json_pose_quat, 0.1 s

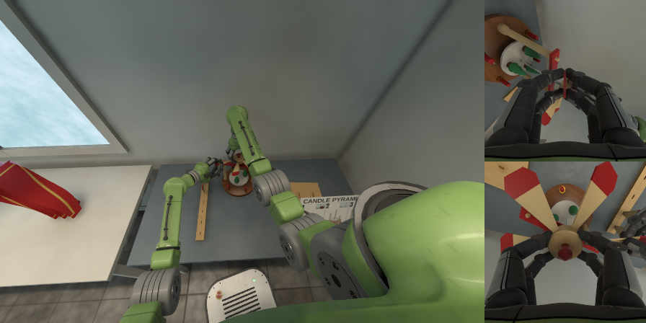R 625 -173 231, 2 0 -100, -6 100 0, 34, tips 18 -26 145, 18 24 145, -18 25 146, -18 -24 146. L 615 -66 230, 55 -74 -38, 51 -5 86, 0, tips 19 6 146, 18 -8 146, -18 -7 146, -18 6 145. Base. Camera 107 -24 860, 60 -20 -78, -31 -95 0
{"right": {"position": [0.625, -0.173, 0.231], "rotation": [0.009, -0.031, 0.999, 0.000], "gripper": 0.034, "thumb": [0.018, -0.026, 0.145], "index": [0.018, 0.024, 0.145], "middle": [-0.018, 0.025, 0.146], "ring": [-0.018, -0.024, 0.146]}, "left": {"position": [0.615, -0.066, 0.230], "rotation": [0.554, 0.722, 0.407, 0.071], "gripper": 0.000, "thumb": [0.019, 0.006, 0.146], "index": [0.018, -0.008, 0.146], "middle": [-0.018, -0.007, 0.146], "ring": [-0.018, 0.006, 0.145]}, "base": [0.000, 0.000, 0.000]}

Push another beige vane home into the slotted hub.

{"right": {"gripper": 0.019, "thumb": [0.017, -0.002, 0.136], "index": [0.021, -0.009, 0.130], "middle": [-0.015, -0.008, 0.132], "ring": [-0.015, 0.011, 0.129]}, "left": {"position": [0.616, -0.069, 0.230], "thumb": [0.019, -0.009, 0.139], "index": [0.018, 0.013, 0.135], "middle": [-0.018, 0.011, 0.136], "ring": [-0.017, -0.012, 0.136]}}
